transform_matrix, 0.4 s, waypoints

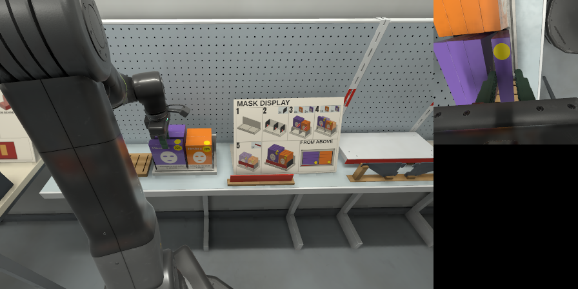R 444 -222 171, 10 -6 -99, -81 57 -12, 29. Base. Head -36 42. Camera -101 -50 653, 60 -43 -67, -59 -81 0
matrix: -0.574 -0.813 0.096 0.444 -0.819 0.571 -0.064 -0.222 -0.002 -0.115 -0.993 0.171; gripper: 0.029
base: 0.000 0.000 0.000
head: -0.629 0.739

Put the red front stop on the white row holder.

matrix: -0.500 -0.853 0.148 0.437 -0.858 0.512 0.050 -0.228 -0.119 -0.102 -0.988 0.189
